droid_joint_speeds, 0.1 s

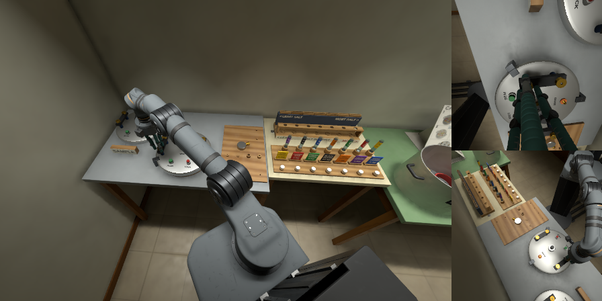R joints -3 -14 71 37 -25 86 -104, 709 163 113, 0 0 -100, 99 12 0, 33. Torso joints 825. Base. Head -28 51. Camera 7 133 833, 55 -29 -78, -47 -88 0

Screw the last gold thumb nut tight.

[0.11, -0.15, -0.10, 0.17, 0.03, -0.15, -2.06, 0.74, 0.000, 0.000, 0.000, 0.00, 0.00, 0.00]
